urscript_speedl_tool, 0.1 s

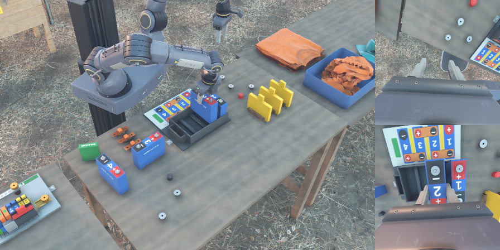R 73 1071 1189, -13 98 16, 77 -1 64, 40. L 166 996 1556, 0 100 0, -50 0 -87, 58. Base. Camera 1213, 0 72 69, 100 0 0

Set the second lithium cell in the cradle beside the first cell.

speedl(in_tool([-0.032, 0.005, 0.112, 0.00, 0.00, 0.00]), a=5) # right
rq_move(186) # right
speedl(in_tool([0.005, 0.000, 0.002, 0.00, 0.00, 0.00]), a=5) # left
rq_move(121) # left
set_base([0.000, 0.000, 0.00])
